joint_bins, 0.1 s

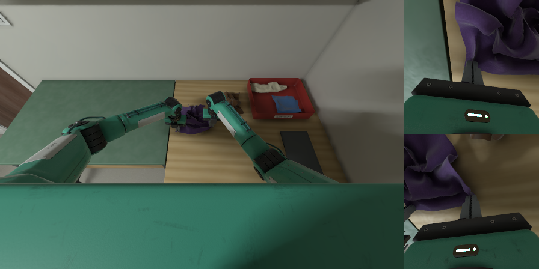R joints 33 1 -35 61 21 -87 30, 632 -55 41, 0 5 -100, -1 -100 -5, 2. L joints 50 21 -81 65 58 -70 39, 618 142 14, 0 1 -100, -12 -99 -1, 2. Torso joints 821. Base. Head 0 60. Camera 123 1 815, 50 0 -87, 0 -100 0

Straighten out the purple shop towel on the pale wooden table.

128 128 128 128 128 128 128 2 128 129 128 130 128 127 129 1 128 128 128 128 128 128
